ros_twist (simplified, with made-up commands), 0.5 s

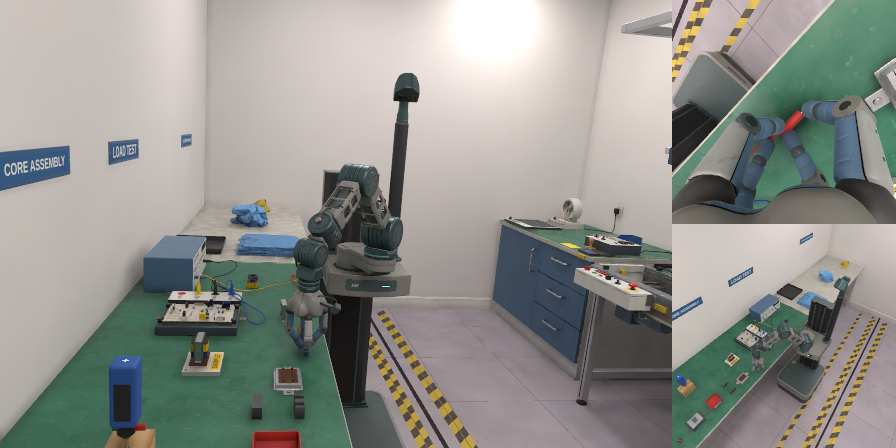R 518 -209 27, -9 0 -100, 1 -100 0, 3, tips 0 -11 157, 44 0 157, 0 11 157, -32 0 157. Base. Camera 1808 -324 607, -97 14 -18, 13 99 6

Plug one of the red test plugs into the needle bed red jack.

twist: {linear: {x: -0.001, y: 0.000, z: 0.044}, angular: {x: 0.00, y: 0.00, z: 0.00}}
gripper: {position: 0.000}
thumb: {thumb_x: 0.000, thumb_y: -0.015, thumb_z: 0.005}
index: {index_x: 0.000, index_y: 0.000, index_z: 0.000}
middle: {middle_x: 0.000, middle_y: 0.000, middle_z: 0.000}
ring: {ring_x: 0.000, ring_y: 0.000, ring_z: 0.000}
cmd_vel: {linear: {x: 0.000, y: 0.000}, angular: {z: 0.000}}
